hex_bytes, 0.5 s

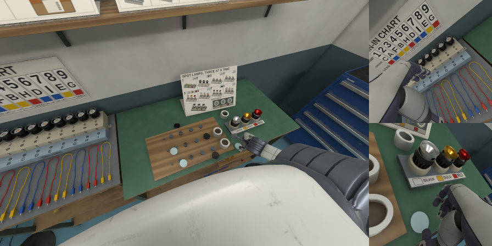R 356 710 337, -4 100 2, 48 0 88, 30, tips 16 16 107, 16 78 108, 6 44 74, -10 40 66, -21 39 60. L -571 345 89, 0 100 0, 37 0 -93, 96, tips 15 12 123, 21 -106 124, 4 -106 125, -13 -107 122, -28 -104 102. Base. Head -22 55. Camera 746, 0 82 57, 100 0 0

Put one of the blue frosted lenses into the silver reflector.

8007F09AC800800800AEB800800800800800800800800800800800800800800800800800800800800800000800800800800800800800800800800800800800800800800800800800800
